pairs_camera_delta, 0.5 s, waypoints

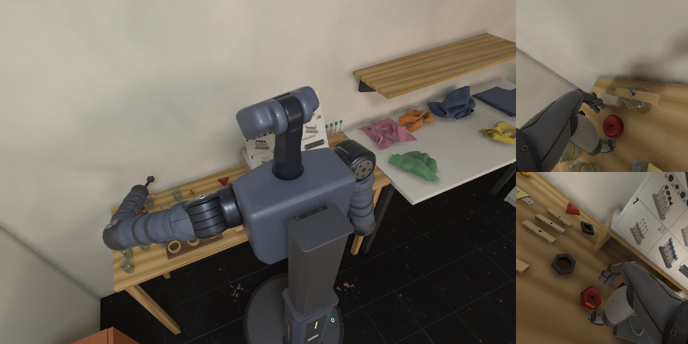R 84 137 1309, 8 68 73, -26 -69 68, 61, tips 15 9 125, 24 85 125, 6 84 125, -10 40 66, -21 39 60. L -569 194 1328, 8 68 72, 95 16 -26, 60, tips 15 -9 124, 24 -84 125, 6 -85 125, -10 -40 66, -22 -39 60. Base. Camera 1097, -8 -69 -72

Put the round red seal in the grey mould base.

R: position x=+2 y=+23 z=+25 rotation rx=+0.0 ry=-0.1 rz=+0.0 grip=-1 thumb thumb_x=+0 thumb_y=+0 thumb_z=+0 index index_x=+0 index_y=+0 index_z=+0 middle middle_x=+0 middle_y=+0 middle_z=+0 ring ring_x=+0 ring_y=+0 ring_z=+0 little little_x=+0 little_y=+0 little_z=-1 | L: position x=+1 y=+23 z=+24 thumb thumb_x=+0 thumb_y=+0 thumb_z=+0 index index_x=+0 index_y=+1 index_z=+0 middle middle_x=+0 middle_y=+0 middle_z=+0 ring ring_x=+0 ring_y=+0 ring_z=+0 little little_x=+0 little_y=+0 little_z=+0 | base forward=+0 left=+0 turn_left=+0.0
